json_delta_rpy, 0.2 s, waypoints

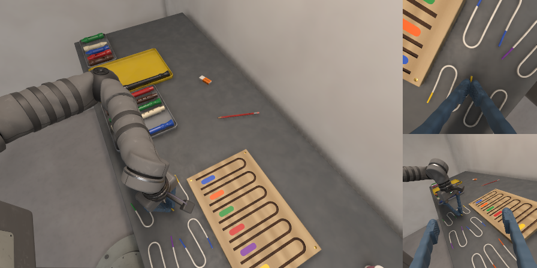R 348 -235 205, 38 88 -27, 89 -43 -14, 124. L 375 65 30, 2 -3 -100, -93 -36 -1, 0. Camera 399 -133 667, 24 50 -83, 88 -47 -2

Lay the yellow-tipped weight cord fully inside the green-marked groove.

{"right": {"position": {"x": -0.1, "y": 0.2, "z": 0.1}}, "left": {"position": {"x": 6.1, "y": -28.7, "z": 37.7}, "rotation": {"roll": -9.5, "pitch": -3.4, "yaw": 24.9}, "grip": 0.01}}
